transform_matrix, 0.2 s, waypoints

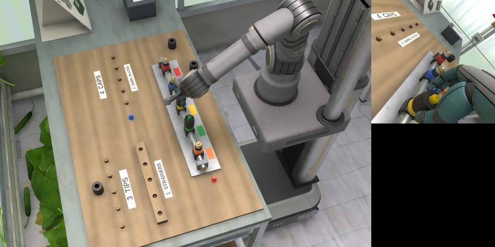R 393 -12 95, 1 0 -100, -6 -100 0, 36, tips 13 15 105, 20 63 105, 6 63 105. Base. Camera 626 767 1135, -17 -54 -82, -95 30 0
matrix: 0.998 -0.060 0.010 0.393 -0.060 -0.998 0.000 -0.012 0.010 -0.001 -1.000 0.095; gripper: 0.036; thumb: 0.013 0.015 0.105; index: 0.020 0.063 0.105; middle: 0.006 0.063 0.105
base: 0.000 0.000 0.000

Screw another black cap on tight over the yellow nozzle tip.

matrix: 0.833 0.553 0.000 0.393 0.553 -0.833 -0.003 -0.011 -0.001 0.003 -1.000 0.093; gripper: 0.035; index: 0.020 0.063 0.106; middle: 0.006 0.064 0.105
